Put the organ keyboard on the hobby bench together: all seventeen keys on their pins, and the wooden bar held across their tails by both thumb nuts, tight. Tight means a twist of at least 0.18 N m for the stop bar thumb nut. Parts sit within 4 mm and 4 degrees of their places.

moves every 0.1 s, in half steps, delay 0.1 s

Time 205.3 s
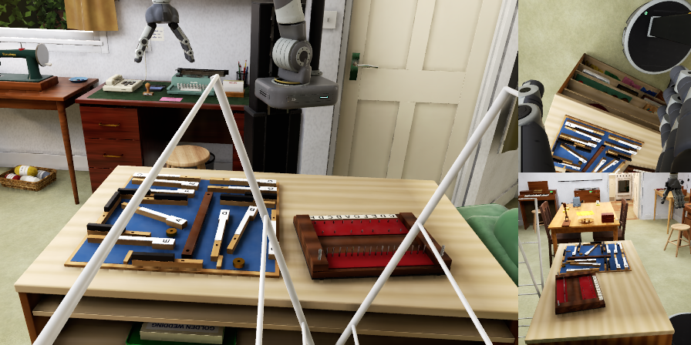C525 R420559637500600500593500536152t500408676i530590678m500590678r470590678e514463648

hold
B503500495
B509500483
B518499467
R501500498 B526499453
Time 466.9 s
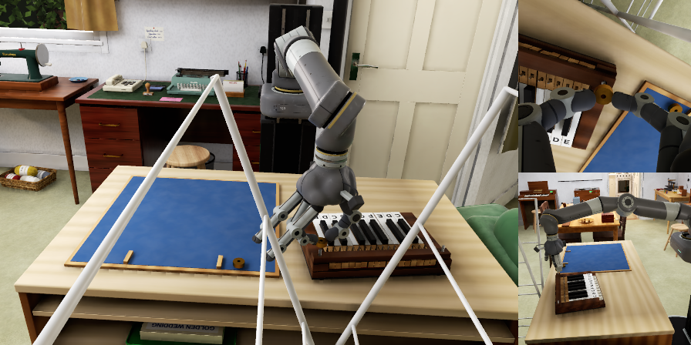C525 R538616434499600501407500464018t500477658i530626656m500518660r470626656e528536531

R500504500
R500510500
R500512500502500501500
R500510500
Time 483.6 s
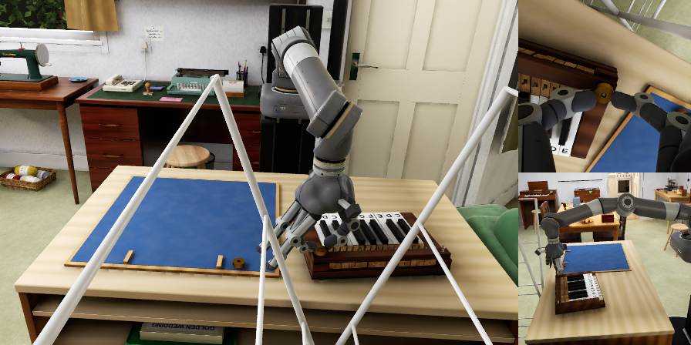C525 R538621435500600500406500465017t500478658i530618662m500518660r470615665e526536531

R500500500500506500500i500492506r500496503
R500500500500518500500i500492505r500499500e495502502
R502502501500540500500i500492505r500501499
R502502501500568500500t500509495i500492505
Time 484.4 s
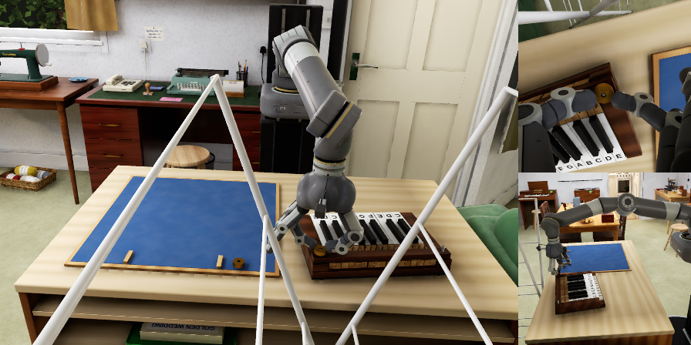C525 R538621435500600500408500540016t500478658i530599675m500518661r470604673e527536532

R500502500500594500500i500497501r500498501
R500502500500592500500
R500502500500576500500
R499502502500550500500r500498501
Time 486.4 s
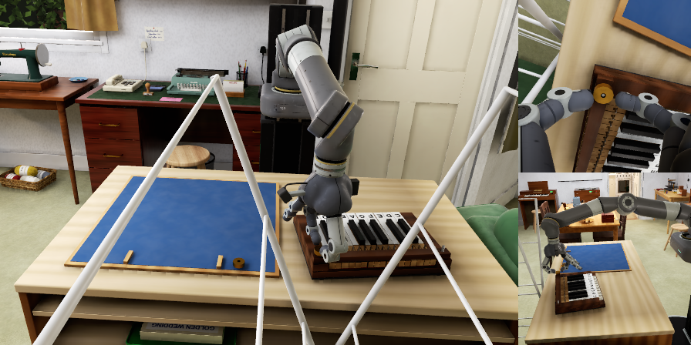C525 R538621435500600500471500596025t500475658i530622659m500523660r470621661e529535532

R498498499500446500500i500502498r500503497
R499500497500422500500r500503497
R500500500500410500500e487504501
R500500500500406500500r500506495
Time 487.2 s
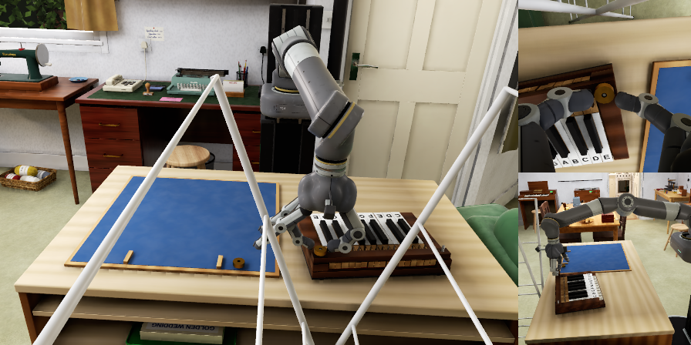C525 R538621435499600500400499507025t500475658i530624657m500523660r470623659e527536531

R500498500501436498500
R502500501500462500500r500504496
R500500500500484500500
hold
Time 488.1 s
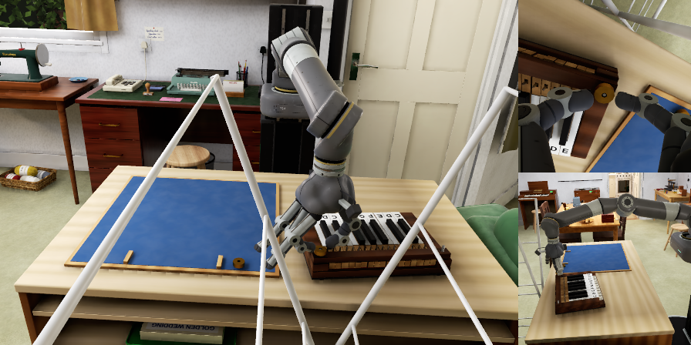C525 R538621435500600500406500465024t500475658i530624657m500522660r470622660e526537531

Rt500504500m500495500
Rt500499500m500499500
Rt500502498i500498503m500494497r500502498
R500502500t500505496i500495505m500489494r500498501
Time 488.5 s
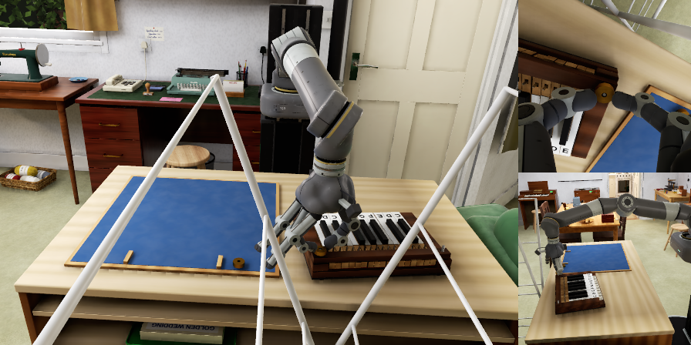C525 R538621435500600500406500465017t500478658i530624657m500519661r470621660e526537531

Rt500508495i500493506m500486492r500494504
Ri500492506r500493505
Rt500509495i500492506m500485492r500496503
R500500500500502500500i500492506r500499501
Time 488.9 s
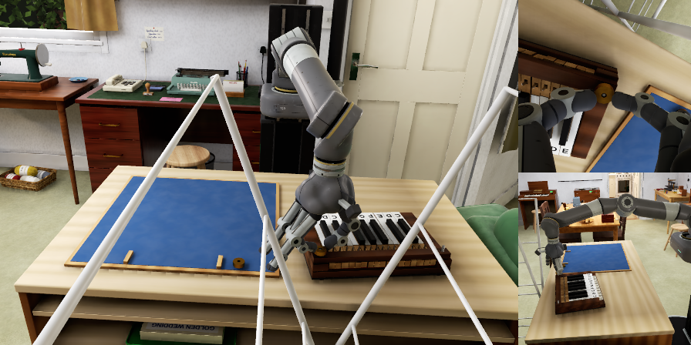C525 R538621434500600500406500465017t500478658i530616664m500519660r470609670e526537531

R500500500500512500500i500492505r500501499
R500500500500526500500i500492505r500501499
R500502500500554500500i500492505
R499502502500580500500i500492505r500502499
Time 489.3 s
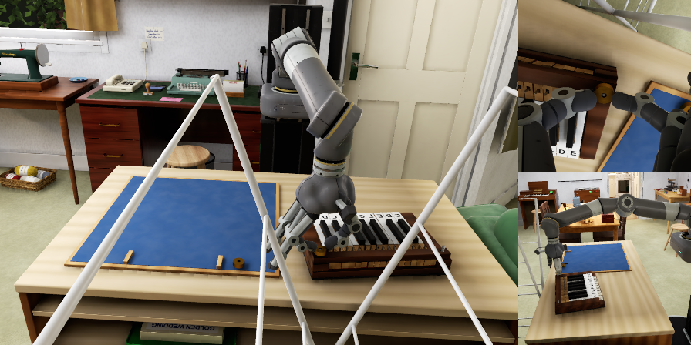C525 R538621435500600500402500481017t500478658i530607670m500519660r470605672e527537531

R499502502499590502500i500492504e495494502
R499502502499592502500
R499502502500594500500i500496502
R499502502500594500500i500496502
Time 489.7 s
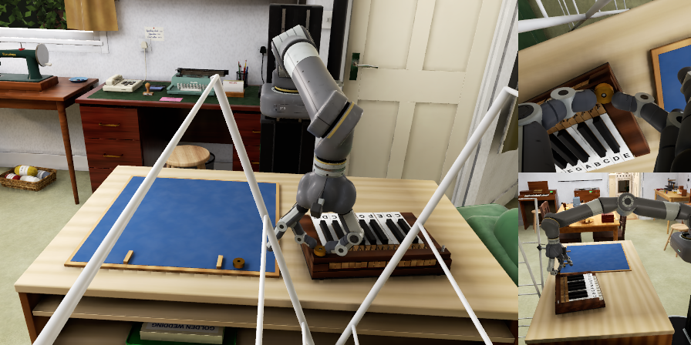C525 R538621435500600500412500548017t500478658i530598675m500518660r470606671e526536532

R499502502500594500500
R499502502500588500500
R499502502500564500500
R499502502500536500500
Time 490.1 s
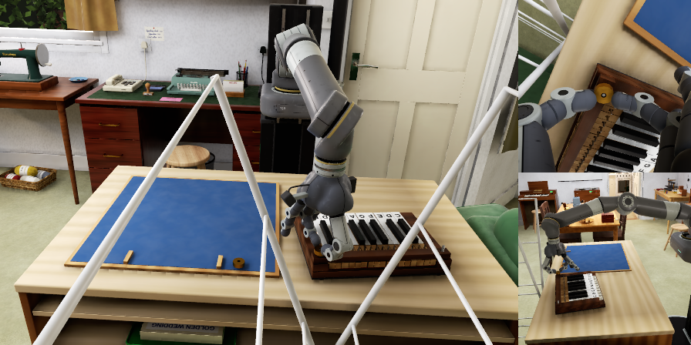C525 R538621435500600500462500592017t500478658i530595676m500518660r470607671e528534532

R499502502502516501500
hold
R499502502500500500500
hold
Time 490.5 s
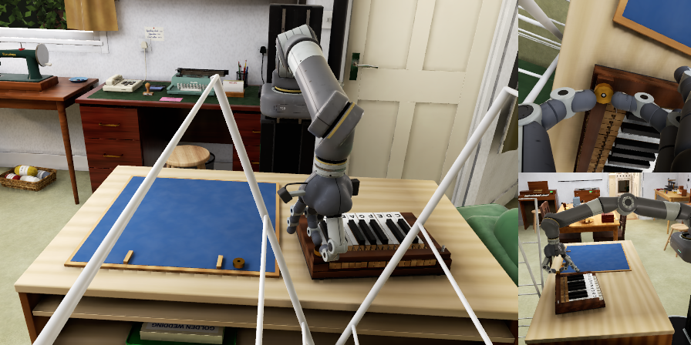C525 R538621435500600500473500596017t500478658i530595677m500518660r470607671e529535532

hold
Rt500507497m500489495
Rt500502499m500496498r500501500
R499500502t500499500m500501500
Rt500498500m500502500
Rt500496500m500504500
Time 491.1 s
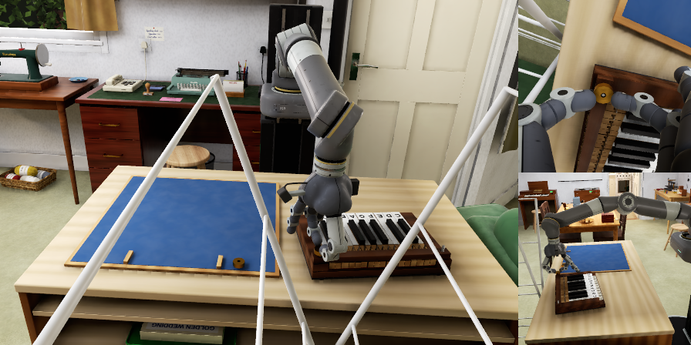C525 R538621435500600500473500596017t500477658i530595677m500518660r470606671e528534532

Rt500497500r500499501
Rt500499500i500511494m500503500r500506496
Ri500517491r500512492
Ri500517490r500512491
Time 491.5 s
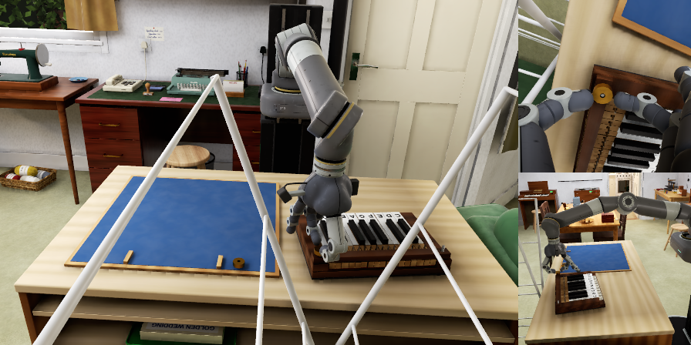C525 R538621435500600500473500596024t500474658i530597676m500522660r470609670e528534532

Ri500516489r500509492
R500500500500498500500i500513490r500508493
R500500500500488500500i500511492
R500500500500474500500
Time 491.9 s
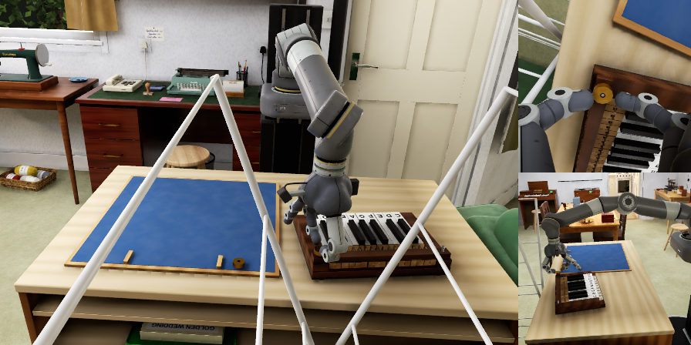C525 R538621435500600500472500596025t500475658i530618663m500522660r470620661e528534532

R498500499500446500500i500503497
R498500499500420500500r500501499
R498500499500410500500i500503498e489506500
R500498500500406500500i500503497
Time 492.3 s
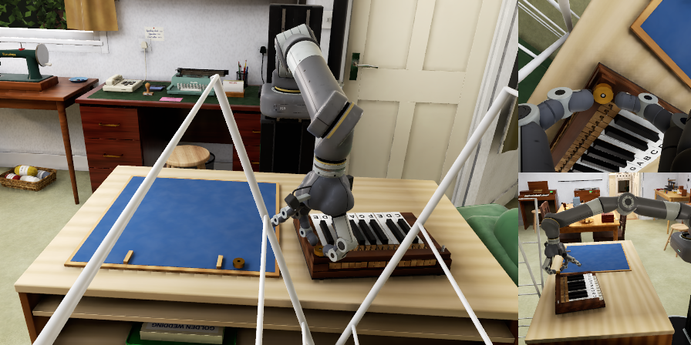C525 R538621435500600500437500578025t500475658i530622660m500522660r470624657e528535532

R498498499500406500500
R500498500500406500500
R503500499500408500500
R501500498500414500500
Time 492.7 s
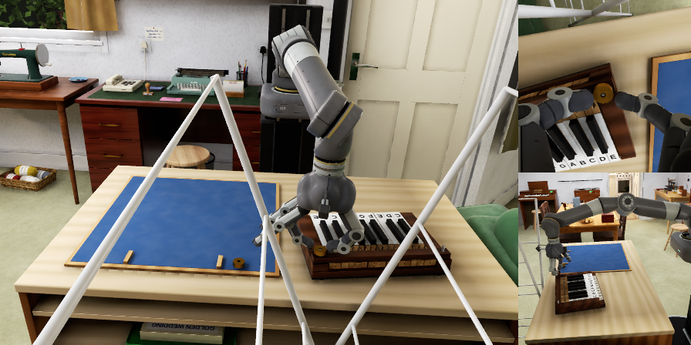C525 R538621435500600500401500516025t500475658i530624657m500522660r470624657e527536532

R498500499500438500500
R500500500500464500500
R500500500500482500500
hold
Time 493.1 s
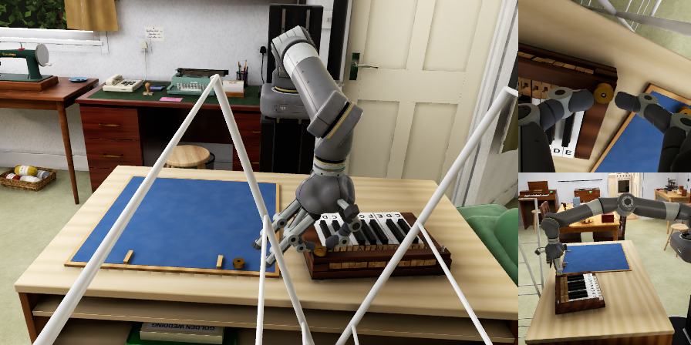C525 R538621434500600500406500467025t500475658i530625657m500522660r470624657e526536531

hold
Rt500504500m500496500
Rt500505500m500495500
Rt500505500m500495500
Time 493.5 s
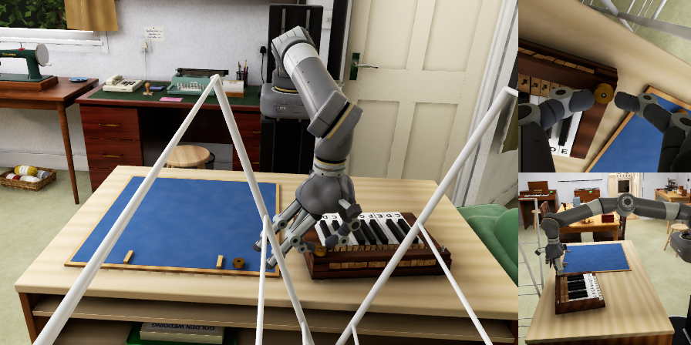C525 R538621434500600500406500465021t500476658i530625657m500521660r470624657e526536531

R502502501500504500500t500501500m500495500
R499502502500512500500t500500499m500497499
R499502502501526498500t500503497i500495504m500492495r500495504
R500502500500554500500t500507496i500493506m500487493r500493506e496504500
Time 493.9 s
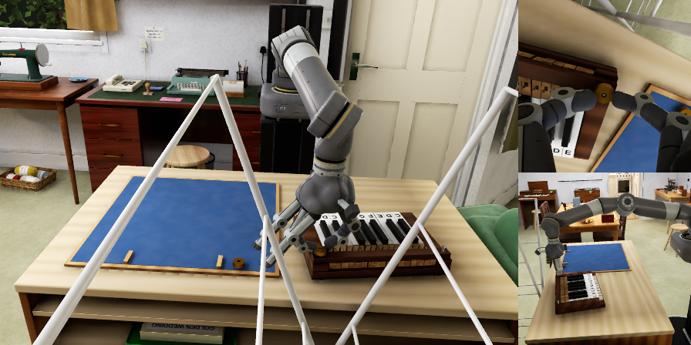C525 R538621435500600500404500472018t500478658i530624657m500518661r470624657e526536532

R502500501500580500500t500508496i500492506m500486492r500492506
R502500501500590500500t500509496i500492506m500486493r500492506
R502500501500594500500i500492506m500485493r500492506
R500500500500594500500i500492505r500492505
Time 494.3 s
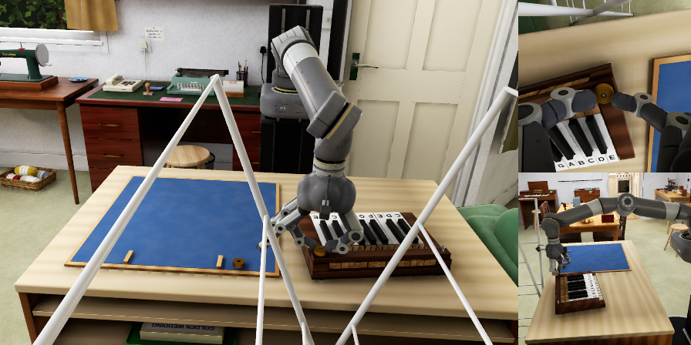C525 R538621435500600500405500532017t500478658i530615664m500518660r470615665e526536531

R499500502500594500500i500492505r500492505
R499500502500592500500i500492505m500485492r500492505
R500500500500586500500i500492505r500492505
R500500500500564500500i500492504r500492505
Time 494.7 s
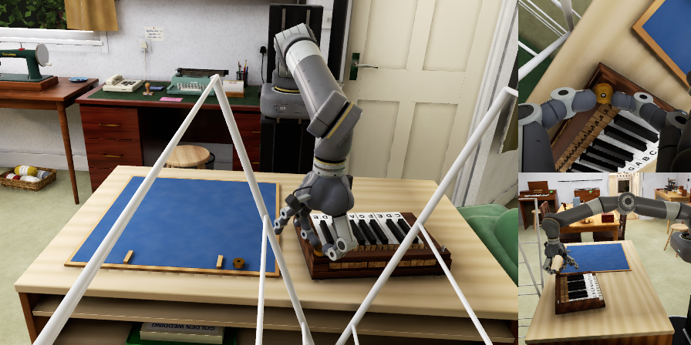C525 R538621435500600500449500586016t500478658i530605671m500517660r470605671e528534532

R499500502500538500500i500491504r500491504e496500498
R499500502500516500500
hold
R499500502502500501500
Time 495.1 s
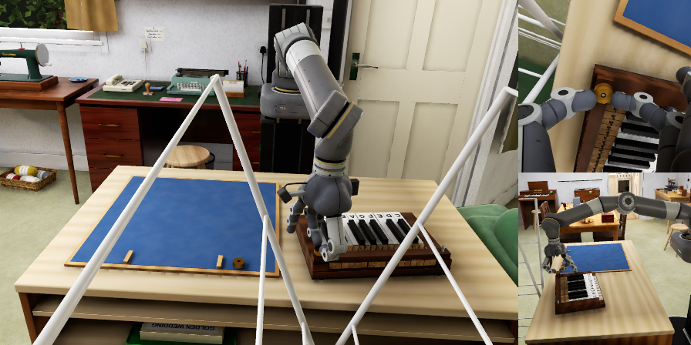C525 R539621435500600499473501596016t500478658i530596675m500517660r470595676e528534532

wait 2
Rt500507496i500499501m500489494
Rt500502499i500500501m500496498
Rt500499500i500501500m500501500
Rt500498500i500500499m500502500
Rt500496500m500504500
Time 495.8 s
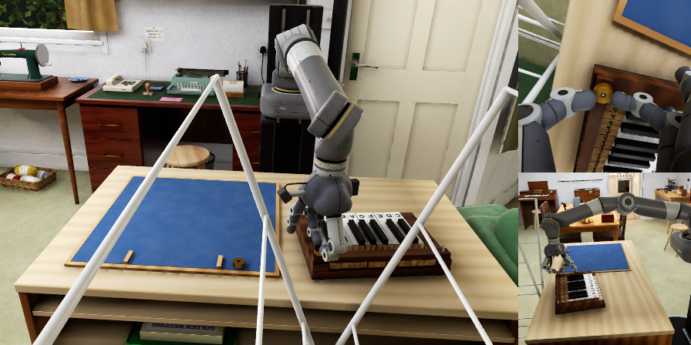C525 R538621435500600500473500596016t500478658i530596676m500517660r470595676e528535532

Rt500496500m500505500
Rt500498500i500511495m500504500r500511495
Ri500520489r500516491
Rt500501500i500518490r500521488
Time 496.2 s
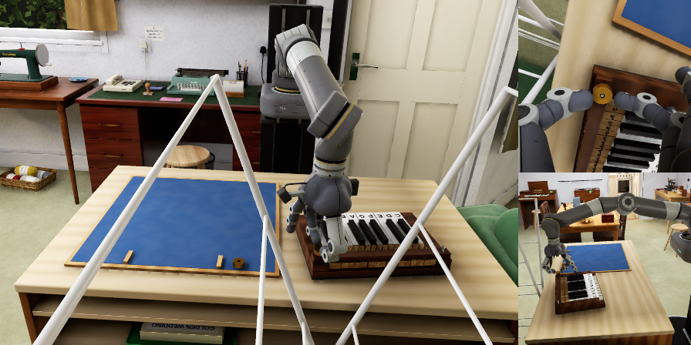C525 R538621435500600500473500596025t500474658i530597674m500522660r470597675e528535532

Ri500514491r500518488
R500498500500498500500i500510493r500513490
R500498500500488500500i500509493r500506494
R500500500500474500500r500505496
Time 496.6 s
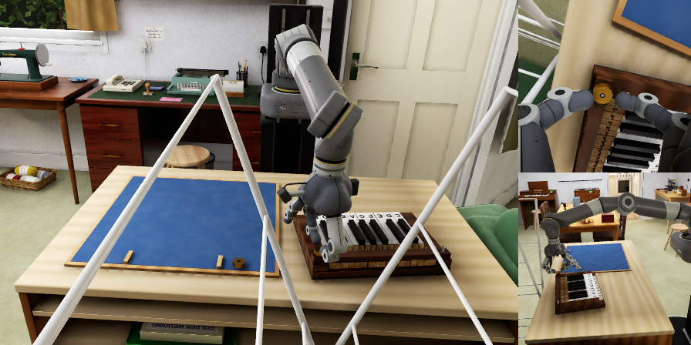C525 R538621435500600500472500596025t500475658i530618662m500523660r470620662e528535532

R498500499500446500500
R498500499500420500500
R500500500498410499500i500501499r500504496
R500500500500408500500
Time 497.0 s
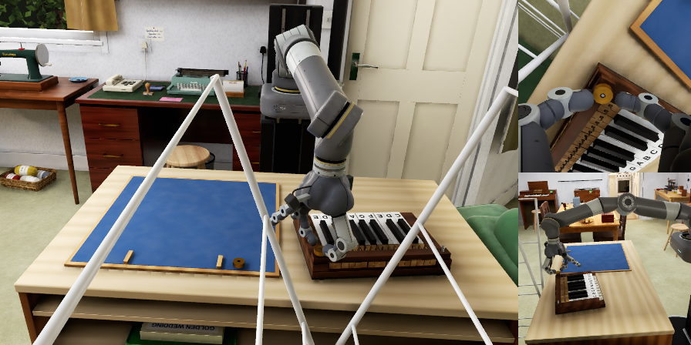C525 R538621435500600500437500578025t500475658i530624658m500523660r470622660e528535532

R498498499500406500500r500503497
R501500498500406500500r500505496e490508498
R501500498500408500500
R500500500500414500500r500503497
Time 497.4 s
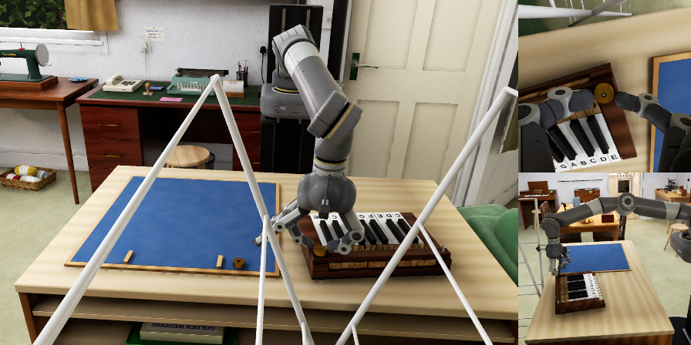C525 R538621435500600500401500516025t500475658i530624657m500523660r470622659e526536532

R500500500500436500500
R500500500500462500500
R500500500500484500500
R500500500
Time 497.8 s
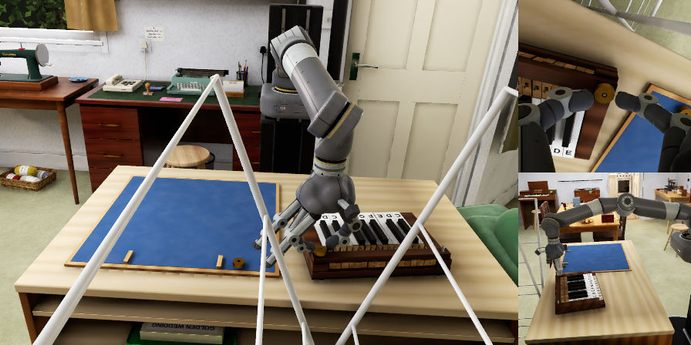C525 R538621435500600500406500467025t500475658i530624657m500523660r470625656e526536532

R500500500501500498500
hold
hold
Rt500504500m500495500
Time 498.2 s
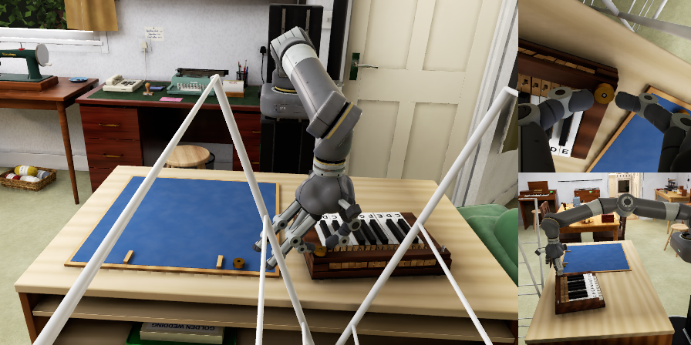C525 R538621434500600500406500465025t500475658i530624657m500523660r470625656e526537531

Rt500505500
Rm500494500
R500500500499502502500t500504500m500494500
R500500500499512502500t500500499m500497498r500499501
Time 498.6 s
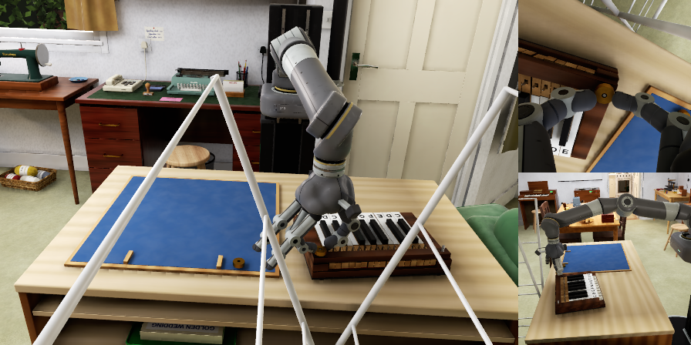C525 R538621435501600500406501465017t500478658i530624657m500519661r470625656e526537531

R500502500500526500500t500503497i500495504m500492495r500494505
R500502500500554500500t500507495i500493506m500487492r500493506
R501500503500580500500i500492506m500486492r500493506
R501500503500590500500t500509496i500492506m500485493r500492506
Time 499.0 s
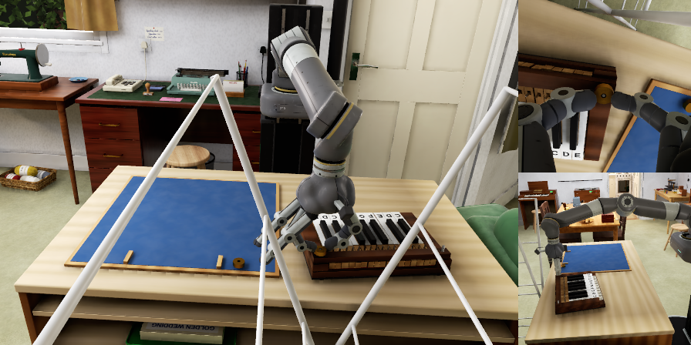C525 R538621434500600500401500488017t500478658i530621660m500518660r470621660e526536531

R501500503500594500500i500492506r500492506e500498500
R501500503500594500500i500492505m500485492r500492506
R501500503500594500500i500492505r500492505
R502500501500592500500i500492505r500492505
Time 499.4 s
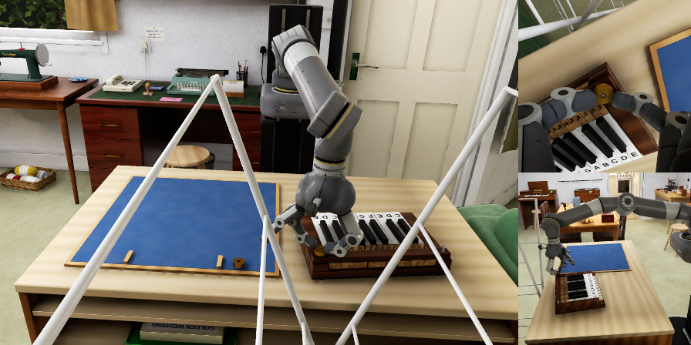C525 R538621435500600500417500556016t500478658i530611667m500517660r470612667e527535532

R502500501500586500500i500492505r500492505
R499500502500564500500i500492505r500492504
R499500502500538500500i500492504
R499500502500516500500
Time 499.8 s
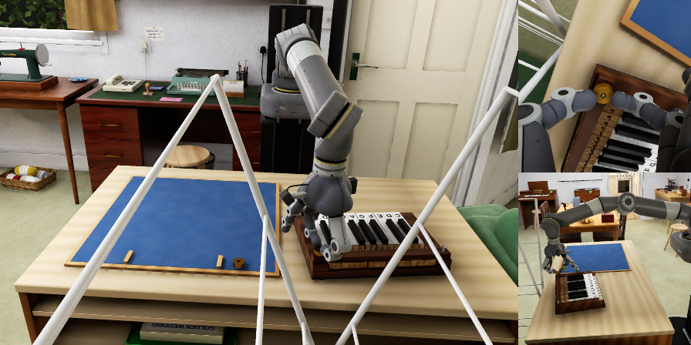C525 R538621435500600500466500594016t500478658i530601673m500517660r470602673e528534532

R499500502500504500500r500496502
Ri500498501r500496502
hold
Rt500507496m500489494r500499500
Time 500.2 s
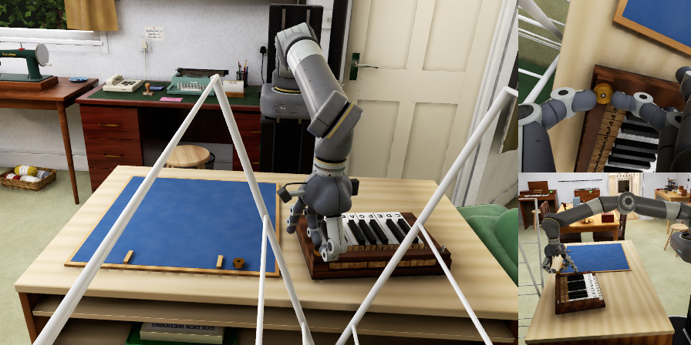C525 R538621435500600499473501596016t500478658i530596676m500517660r470596676e528534532

Rt500502499i500501500m500496498r500501499
Rt500499500m500501500r500502499
Rt500498500m500502500
R500500500t500496500m500504500
Rt500496500m500505500
Rt500498500i500511493m500504500r500511494
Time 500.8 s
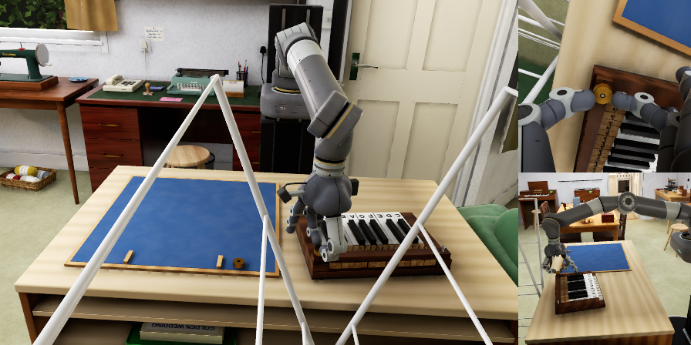C525 R538621435500600500473500596020t500476658i530597676m500519660r470597675e528534532

Ri500516491r500519489
Rt500501500i500516490r500519488
Ri500516489r500515489
R500500500500498500500i500513490r500510492
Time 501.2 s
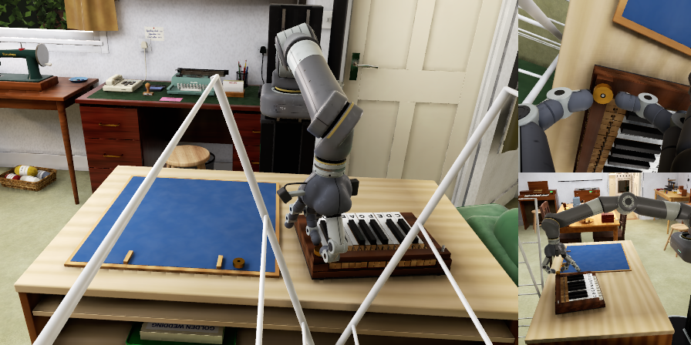C525 R538621435500600500473500596025t500474658i530611668m500523660r470613666e528534532

R500498500500488500500r500507494
R500498500500472500500i500505496
R500500500500446500500r500502498
R498500499500422500500e490508498
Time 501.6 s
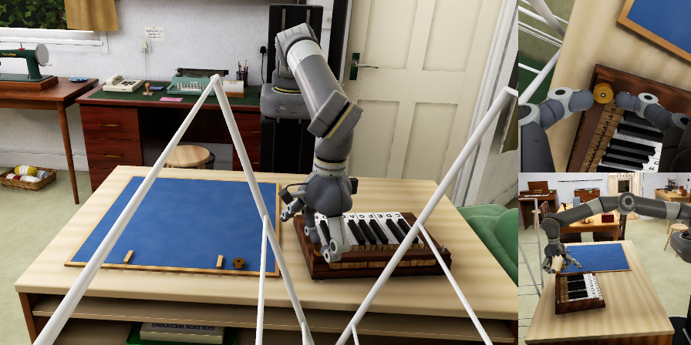C525 R538621435500600500463500593025t500475658i530623658m500523661r470623658e528534532

R498500499500410500500
R498500499500406500500i500502498r500501500
R500500500500406500500
R500500500500406500500
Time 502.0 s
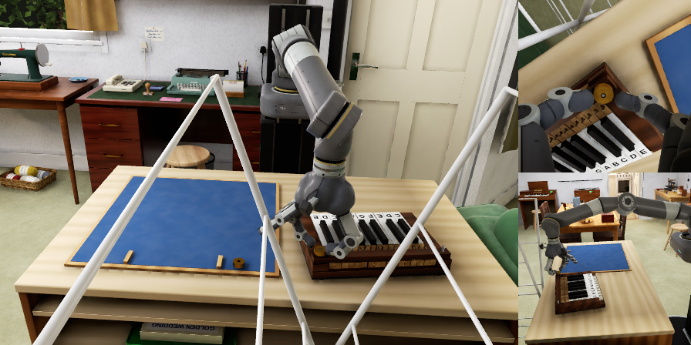C525 R538621435500600500414500550025t500475658i530623659m500523661r470625657e527535532

R500498500500408500500
R500498500500414500500
R500500500500436500500i500503497
R500500500500462500500
